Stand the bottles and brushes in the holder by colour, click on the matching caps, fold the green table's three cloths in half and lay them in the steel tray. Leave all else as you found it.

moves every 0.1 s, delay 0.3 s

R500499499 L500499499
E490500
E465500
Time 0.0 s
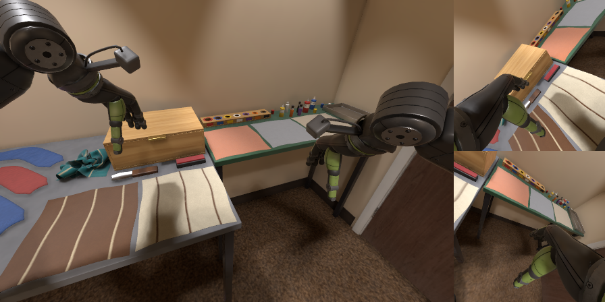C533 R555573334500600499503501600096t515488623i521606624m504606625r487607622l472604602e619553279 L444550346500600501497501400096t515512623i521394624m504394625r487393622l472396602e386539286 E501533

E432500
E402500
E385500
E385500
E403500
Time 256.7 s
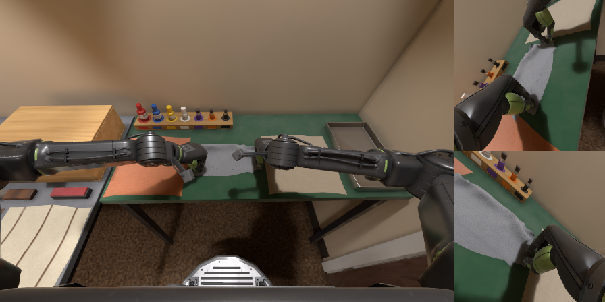C552 R526635342499600503496497600000t513536623i518544623m507544565r490542558l478542553e602578295 L476633335501600502434502425000t511455625i516448626m506456567r490459559l479459554e389567292 E500552

Rt501498500i500504501m500500499l500500499 Lt503502499i500499500m500501504r500501504l501501504
Rm500499502r500499501l501499501 Lt502502499m500501506r500501506l501502505
Rt501499500i500498499m500499504r500499503l501498503 Lt502487496i502509497m500500504
Rt502508498i502489495m500499504r500499504 Lt503477493i502516493m500500499r499500500l500500499
Rt503516495i504482491m500500502r500500502 Lt504471490i503520490m500500497r500500497
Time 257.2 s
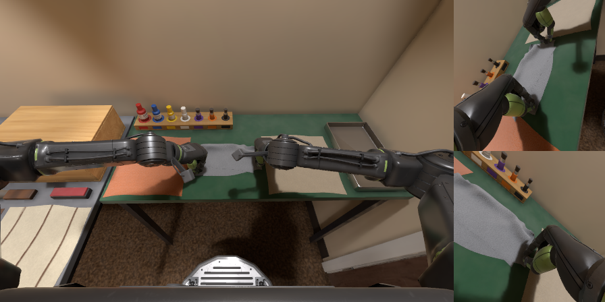C552 R526635342499600503496497600000t514535623i518547624m507545562r490543555l478542550e602578295 L476633335501600502434502425000t513459625i517448626m506456568r490459560l479460555e389567292 E500552

Rt503518494i502482491m500500499r500500499l500501499 Lt505473490
Rm500501498r500501498 Lm500500497r500499497l500499498
Rt504513496i502491496m500500497r500501497l500501498 Lt506503501i499493502m500500497l500499498
Rt503504499i501500500m500500497l500501498 Lt506506501m500501500r500500501l500500501
Rt503499500i500505501m500501498r500501498 Li500494502m500501503r500501504l501501503
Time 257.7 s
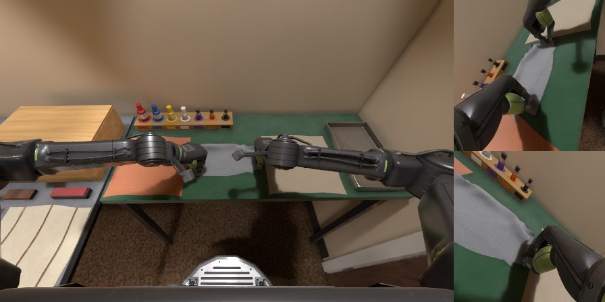C552 R526635342499600503496497600000t512536622i518543623m507544565r490542558l478541553e602578295 L476633335501600502434502425000t508452623i518455623m506456568r490459560l479460555e389567292 E500552

Rt503498500i501505501m500500501r500500501l501499501 Lt506500499i501501500r500500503
Ri500503501m500499504r500499503l501499503 Lm500500501l500500501
R500497499t502503499i501498499m500499505r500498504l501498503 L500497499i501500500r500499499l500500499
R500495499t501512497i502485494r500499502 L500495499i501499501
R500493499t502518494i503480490m500501500r500500499l500500499 L500493499m500500499
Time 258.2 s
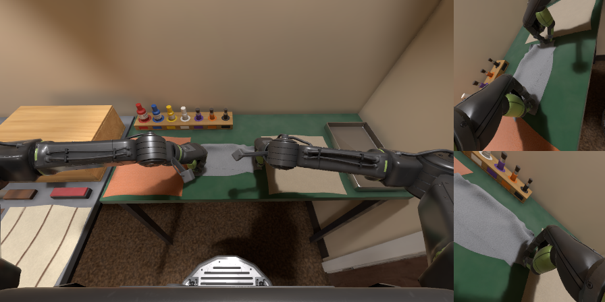C552 R526635342499600503496497600000t514534623i518548624m507545563r490543556l478542551e602578295 L476633335501600502434502425000t508455622i519453624m506456570r490459562l479460556e389567292 E500552

R500493499m500501498 L501492499t504500500
R500493499i504483491m500500497r500501498 L501492499
R501493499t503513496i503490495m500500497r500501498l500501498 L500493499i500498501
R501495499t502504499i501499499m500500497r500501498 L500495499
Rt501498500i500504501m500501498 Lt503500500
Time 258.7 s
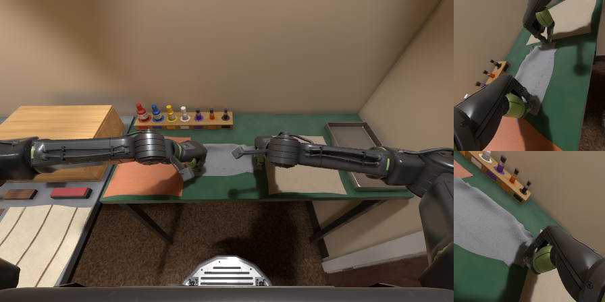C552 R526632342499600503496497600000t513536623i518544623m507545565r490542558l478541552e603577295 L476630335501600502434502425000t509455622i520453624m506456568r490459561l479460555e389566292 E500552

Ri501503501m500500501r500500501l501500501 Lt503502500i500496501m500500501r500501501l500500501
Rt501498500m500499503r500499502l501499502 Lm500500502r500501502
Rt501504499i501496499m500499505r500499503l501499503 Lm500500503l500500502
Rt502512497i502488495m500499503 Lt503499500i501497501m500500501l501500501
Rt503517494i503483491m500501500r499500500l500501500 Lm500500499r499500499l501500499
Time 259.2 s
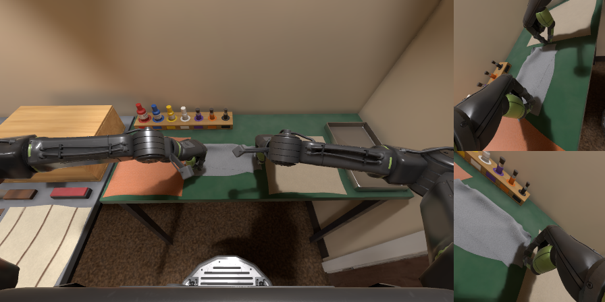C552 R527631342500600503496497600000t514534623i518548624m507545563r490543557l478542551e603577295 L476629335501600502434502425000t509456622i520454624m506456569r490459562l479460556e389565292 E500552

Rt502512496i500488494m500500497r499501497l500501498 L500499500t503499500i501496502
Rt501502499i496499499 L499500502t502506501i500490503m501500500r499500500l500500499
Rt503496501i500503501m500500497l500501498 L498500504501499499500t502519502i499478504m500500503r500500502l500500502
Ri501503501m500501500r500500501l500500501 L497500506502499499500t502527501i498473502m500500505l500500504
Rm500500502r500499502l501499502 L497500508502499498500t502521501i498478500r500500502l501501503
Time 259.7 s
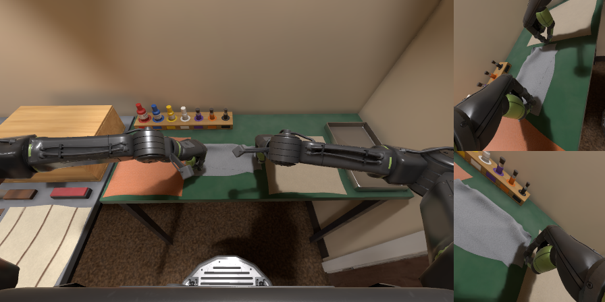C552 R527631342499600503496497600000t512538622i518545623m507544565r490543557l478542552e603577295 L476629335501600502434502425000t509456622i521454624m506456570r490460562l479460556e389565292 E500552

Rt501502499i501498499m500499504r500499503l501498503 L497500509502499498500i498488499r500500502l500500502
Rt502511496i502489495m500499503 L496500510502498499500t502503500i498496499r500500502
Rt502517494i503483492m500501500r500500499l500500499 L497499510502498498500t501500500i498500499
Rt501512496i500488494m500500497r500501497 L497499509503499498500t501499500
Rt500502500i497499500m500500497l500501498 L496500509503499498500t501499501
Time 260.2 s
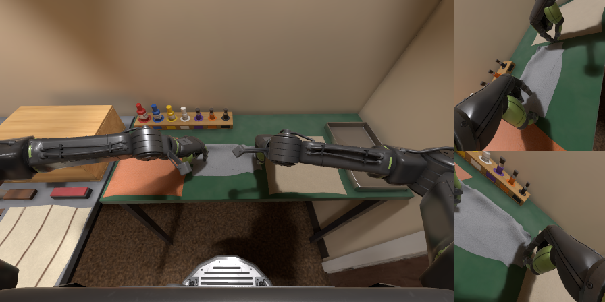C552 R527631342500600503496497600000t514535622i519547624m507544566r490542559l479540554e603577295 L475630340504600505435506424027t512482623i518424627m506456574r490460565l479461560e388565291 E500552

Rt502496501i501503501m500500497r500501498l500501498 L497500510502498498500i499500500
Ri501503501m500501500r500500501l501500500 L497500510502498498500
Rm500500502r500499502l501500502 L497500509502499498500t502499500i499501499
Rt502503499i501497499m500499504r500499503l501499503 L496500508502499499500t501499500
Rt502511497i502489495 L498499507502499499500i499501500
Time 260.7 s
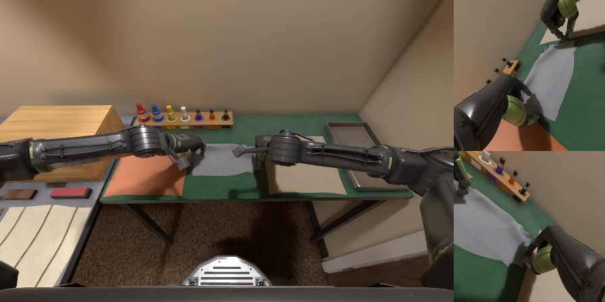C552 R527631342500600503496497600000t513535622i518547624m507544563r490543556l478541551e603577295 L473630346507599509438511422026t514481624i516425626m506456574r490460566l478461560e387567290 E500552

Rt503518494i503483492m500501500r500501500l500500499 L499499505502499499500
Rt502513496i500488494m500500497r500501497 L499500503
Rt501502500i497498500m500500497l500501498
Rt503496501i501503501m500500497l500501498
Rm500501500r499500500l501500500
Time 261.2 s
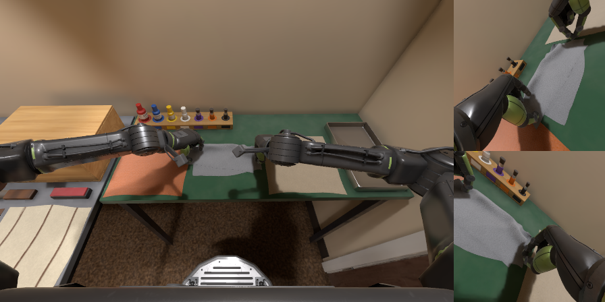C552 R527631342500600503496497600000t513538622i520545623m507544566r490542559l478541553e603577295 L472630350509599512440515422025t515481624i515425626m506456574r490460566l478461560e387568289 E500552

Rt502498500m500500502r500499502l501499502
Rm500500504r500499503
Rl500499502
Rm500500502
Rr500500501l500500501 L501498499
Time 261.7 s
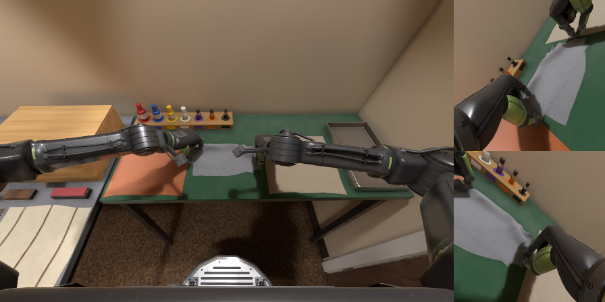C552 R527631342500600503496497600000t513533623i519545623m507544565r490542558l479541553e603577295 L472630351509599512440515422025t515481624i515425626m506456574r490460566l478461560e387568289 E500552

hold
Rm500500501
hold
Rt502502500i500503501
L500500499
Ri499503501 L500503499
L500504499
Ri499502500 L500504499
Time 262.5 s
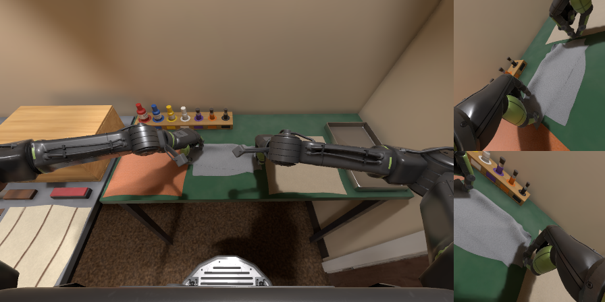C552 R527631342500600503496497600000t513533623i519545623m507544568r490542560l478540554e603577295 L472630350509599512440515422025t515481624i515425626m506456574r490460566l478461560e387568289 E500552

L500502499
L500501499
Ri500502501 L500501498
L500501497
L500501494
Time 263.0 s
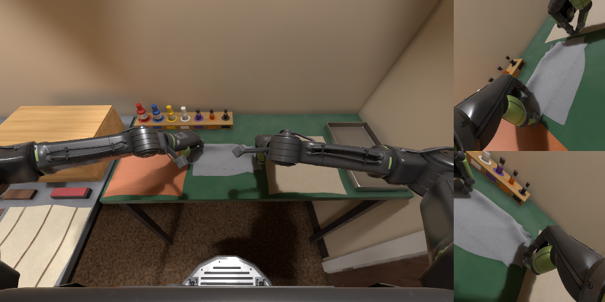C552 R527631342500600503496497600000t513534623i518545623m507544568r490542560l478540554e603577295 L472632351509599512440515422025t515480624i515425626m506456574r490460566l478461560e388569289 E500552

Rt502506500i500496499r500500501l501500501 L500501492t501502501
Rt502513497i501488495r500500499l501500500 L500500490e498499498
Rt503519494i503482491m500500498r500500498l500501499 L500500490
Rt502510497i500490496m500500497l500501498 L501500489t502504501
Rt501499500i496502501r500501497l500501498 L500501489
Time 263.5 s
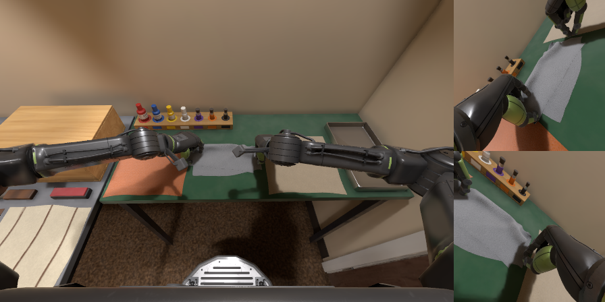C552 R527631342500600503496497600000t514535623i518546624m507544568r490542561l479540555e603577295 L472632348509599512440515422023t514478624i515425626m506456574r490460566l478461560e387569288 E500552

Rt502498500i498502501m500500497l500501498 L500501489t502504500
Rm499500500r500501500l501500500 L500501490
Rm500500502r500499502l501499501 L500501491t502505500
Rl501499502 L500500493
Rt502508498i501493497m500500502r500499502 L500500494t502505501
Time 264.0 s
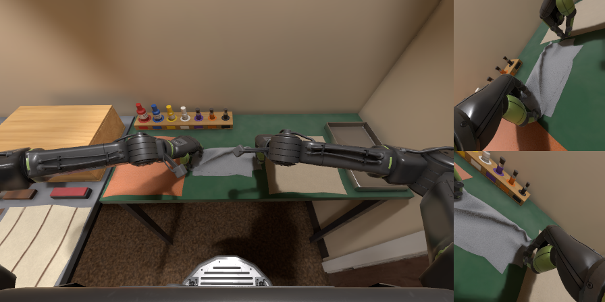C552 R527631342499600503496497600000t513535623i518547624m507544564r490542557l478542552e603577295 L472632343509599512440515422023t515479624i515425626m506456574r490460566l478461560e385569287 E500552

Rt503516495i503485493m500500501r499500500
Rt503514495i503486494m500500497r500501498l500501498
Rt502504498i501496498 Lt501504500
Rt502498500i501502501r500501497
Rm500501500r500500499
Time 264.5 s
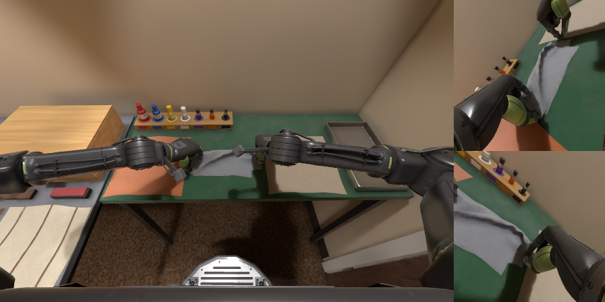C552 R527631342500600503496497600000t513537623i517546624m506544567r490541559l479541554e603577295 L472632341509599512440515422025t515481625i515425626m506456574r490460566l478461560e385570286 E500552

Rm500500502r500500501l500499501 L502500498
Rm500500503r500499502l500499502 L503500497
Rt501508498i501492497m500499503r500499503 L505500496
Rt502516494i503484492m500500501r500500501 L507500496
Rt502517494i503483492m500500498r500501499l501501499 L509500496
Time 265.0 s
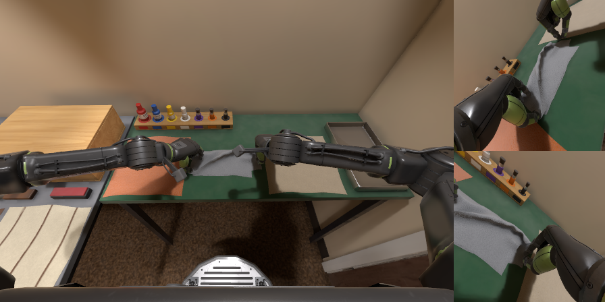C552 R527631342500600503496497600000t514535623i518548625m506545565r490542558l478541552e603577295 L472632341509599512440515422026t515482624i515425626m506456574r490460566l478461560e385570286 E500552

Rt502507498i502494497m500500497r500501497l501501498 L509500497t502500501
Rt502498501i501503501m500500497l500501498 L508501497
Rt502497500 L507501497t503498501
Rm500500501r500500501l500499501 Lt504496500
Rt501503499i500497499m500500503r500499502l501499502 L503501499t505496500
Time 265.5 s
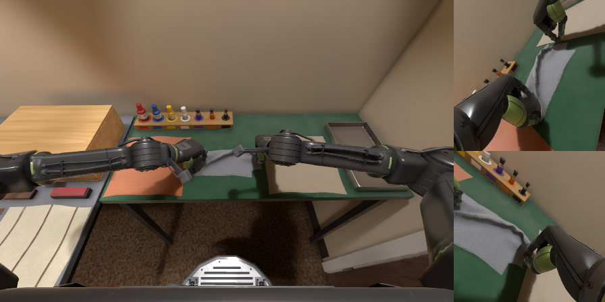C552 R527631342500600503496497600000t513537622i519545624m506544565r490542558l479541552e603577296 L476632340509599512440515422029t513485625i515425626m506456574r490460566l478461560e386571287 E500552

Rt502512497i502488495 Lt505495500
Rt502517494i503483491m500501500r499500500l501500500 Lt505495500
Rt501510497i498490495m500500497r499501497l500501498 Lt505495499
Rt501499500i495502500m500500497 Lt505495499
Rt503494502i499505502m500500498r500501498
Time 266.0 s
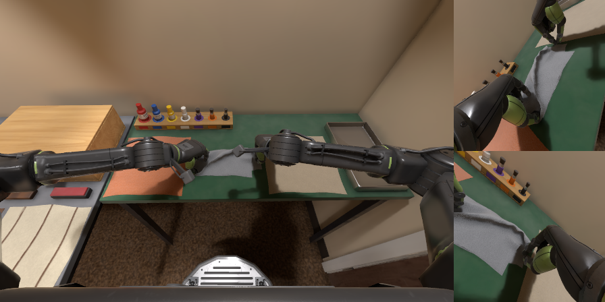C552 R527631343500600503496497600000t514538622i524544623m506544567r490541559l479541553e603577296 L477632340509599512440515422028t514483625i515425626m506456574r490460566l478461560e387572288 E500552

Rm500500501r500500501l500500501
Rm500500503r500499502l500499502
R500499499t502505499i501494498m500499504r500499503l501499503 Lt502498500
Rt502508498i501492497l501500501
R500499499502500500500t501503499i500499499m500500503r500500502l500500502 Lt501499500
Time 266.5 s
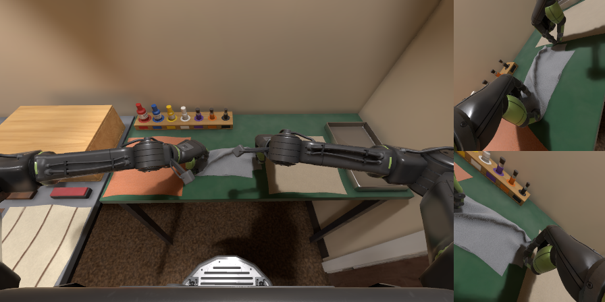C552 R527631343500600503496497600000t513535623i518549625m506544564r490542557l478542552e603577296 L477632340509599512440515422024t517480624i515425626m506456574r490460566l478461560e387572288 E500552

R500500499503501500500t501495501i499512502m500500505r500499505
R501501499505501500500t500491502i497519502m500500506r500500504l501497504
R500501499506501500500m500500505r500500504l501498504 L501500499t500499500
R501501499506501500500t500495501r500500502
R500501499506501500500i499503499r500500502
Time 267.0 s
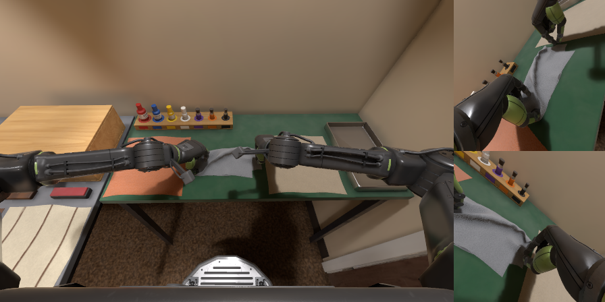C552 R526631343500600507496493600000t514535623i518552625m506544571r490541562l478541555e603577295 L477632340509599512440515422024t516480624i515425626m506456574r490460566l478461560e387572288 E500552

R500501499506501500500r500499501l500500501
R500501499505501500500t501500500i499500500r500499501 Lt500500501
R500500499504501500500
R500500499i499500500
hold
